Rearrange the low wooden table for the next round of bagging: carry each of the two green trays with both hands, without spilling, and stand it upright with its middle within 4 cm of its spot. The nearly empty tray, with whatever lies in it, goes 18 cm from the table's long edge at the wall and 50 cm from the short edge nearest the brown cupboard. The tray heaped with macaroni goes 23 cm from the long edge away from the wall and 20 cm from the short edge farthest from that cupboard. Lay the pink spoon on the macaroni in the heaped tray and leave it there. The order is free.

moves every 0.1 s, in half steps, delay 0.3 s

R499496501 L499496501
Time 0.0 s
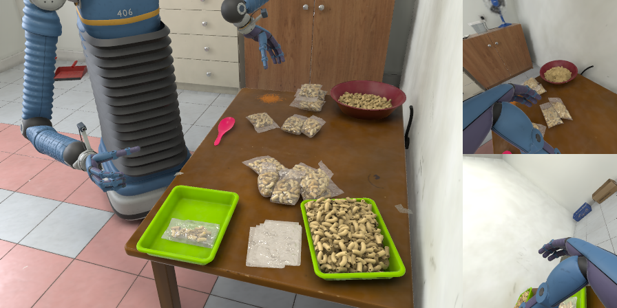C532 R422648485598484488488501401116t515473639i523611642m506611642r489611637e297681607 L531625603535587466453485413116t515527639i523389642m506389642r489388637e573542689

hold
Rr500488501
Rr499450491
Ri501500500r500429464
Rr502442437
Rr502475448
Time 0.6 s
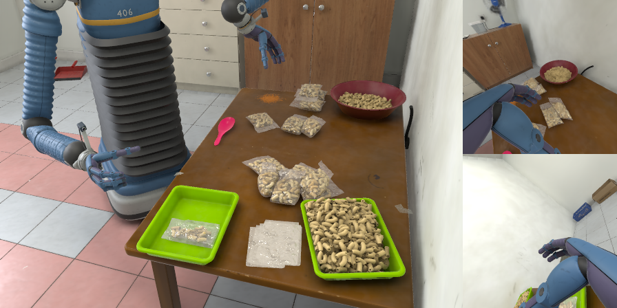C532 R423648485598484488488501401116t515473639i523611642m506611642r489601638e298682607 L532625603535587466453485413116t515527639i523389642m506389642r489388637e573542689

hold
Rr501500493
hold
R500500503t500503501i500496500m500496500 L492502486t500497501i500504500m500504500r500504500
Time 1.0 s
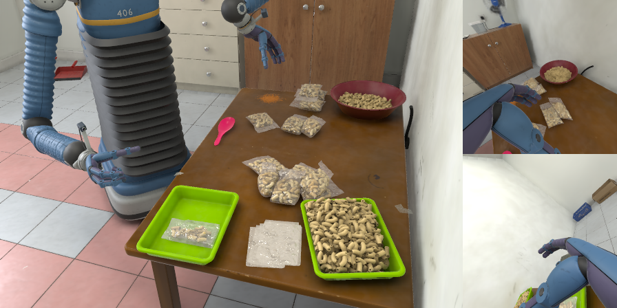C532 R423648485598484488488501401116t515473639i524611642m506611642r491531574e298682607 L532625603535587466453485413116t515527639i523389642m506389642r489388637e573542689

R501504507497500503500t500506502i500493500m500493500 L486508464500502500500t500494502i500507500m500507500r500507500
R504508510491498508500t500509502i500491500m500490500 L480516440499508499500t500491502i500510500m500510500r500510500
R507508513487498515500t500511502i500490500m500490500 L476522424497514500500t500490501i500510500m500510500r500510500
R505508514481498521500t500510503i500490500m500490500 L473524421496518501500t500492503i500510500m500510500r500510500e493494413
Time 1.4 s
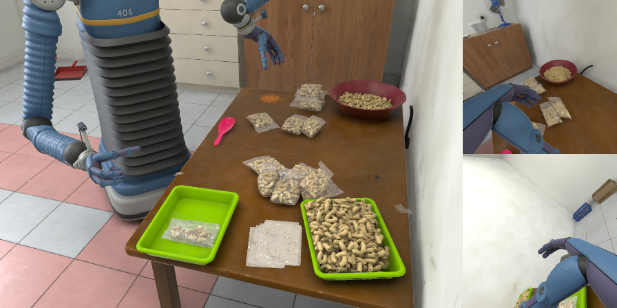C532 R423649485598484488488501401116t515474639i524608642m506608642r491531571e298682607 L531625601535587466453485413116t515525640i523392642m506392642r490391637e573542687

R507508516476496525500t500510502i500490500m500490500 L476522427493520501500t500492501i500510500m500510500r500510500e491492426
R505504514475496526500t500511500i500490500m500490500 L477520431493522501500t500489500i500510500m500510500r500510500e488498437
R505504514475496526500t500510498i500490500m500489500 L477520431494524503500t500495498i500510500m500511500r500510500
R507504513475496526500i500490500m500489500 L477518431494524503500t500497499i500510500m500511500r500510500
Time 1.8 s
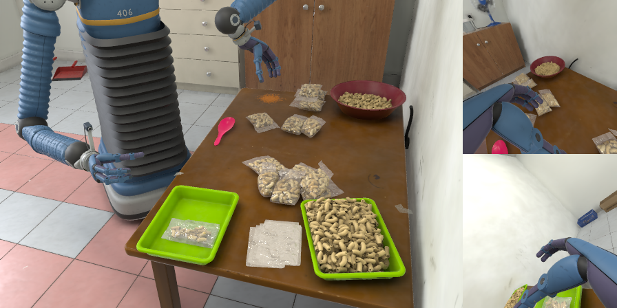C532 R424652488599496490490488401092t515487643i524594642m506595642r492531571e294680605 L526631585531587461445483418093t515514643i523406642m506405642r490405637e572540670

R507504513475496526500t500502497i500490500m500490500 L478520433493522501500i500510500m500511500r500511500
R507506516476496527500t500504499i500489500m500490500 L478520433494522500500t500492500i500511500m500510500r500511500
R505506514476496527500t500506501i500489500m500490500 L478520433494522500500t500491501i500511500m500510500r500511500
R508504514475496526500t500509501i500495500m500495500 L478520433493522501500t500490501i500505500m500505500r500505500e485504449
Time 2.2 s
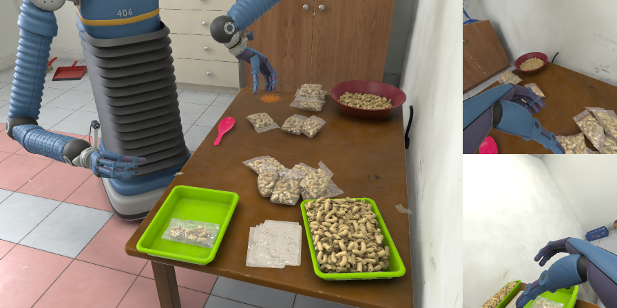C532 R426655491599514492497468405069t515497643i524581642m506581642r492531571e287676600 L521636569523585453432479430072t515507642i523419642m506420642r490418637e569540658

R508504514475496526500t500511501i500496500m500496500e484486477 L478520433493522501500t500489501i500504500m500504500r500504500
R508506514476496527500t500511501 L480520431493524501500t499489501
R508500514475496526500t500504501i500496499m500496499r500500499 L480516431493524501500t500497501i500503500m500502500r500501500
R508512517475496526500t500514502i499492498m500492498r500501497 L478524433496522501500t500487502i499508498m500505499
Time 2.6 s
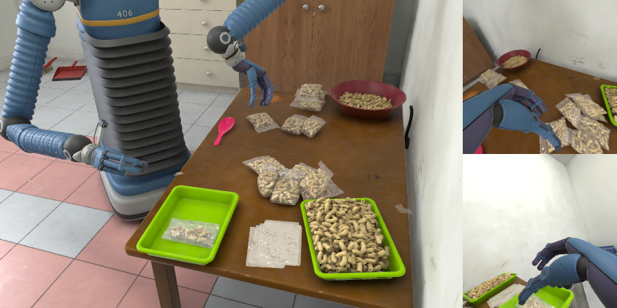C532 R428658494594532490507452413050t515505643i524570642m506570642r492531571e283674596 L516641554514583447422477442049t515495644i523430642m506430642r490430637e566541647

R509508516475496526500t500502500i500501500m501500500r499500500 L480522431496522501500t500497500i500499500m501500500
R511506515476496527500t500507500i500499500m500499500r500500499 L480520431493522501500t500493500i500502499m500501499
R508506514476496527500t500495499i500504501m500504501r500500502 L481520433493522501500t500504499i501496501m500497501
R509508516475496526500 L480520431493522501500
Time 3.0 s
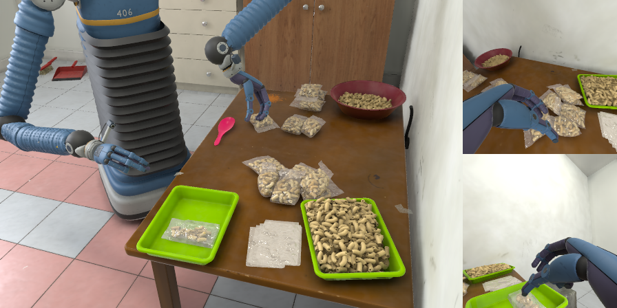C532 R429661497587548485520439423029t515519646i523563641m506563641r491532569e281671592 L511646539504581442413474457031t515482646i522437641m506435642r490431637e563543637

R509508516475496526500r500500501 L480520431493522501500i500497501
R511510515476496527500 L480522431493522501500e479516457
R509508513476496527500 L480522431494522503500
R509510513475496526500 L480520431494522503500
